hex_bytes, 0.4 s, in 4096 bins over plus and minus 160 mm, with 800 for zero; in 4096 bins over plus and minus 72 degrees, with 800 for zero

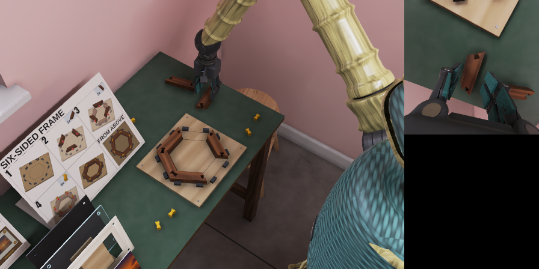R 17 1255 1124, -1 100 0, -89 -1 45, 52. Base. Camera 1314, 0 81 59, 100 0 0

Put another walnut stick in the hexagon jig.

80F7FB927800800800886800800800
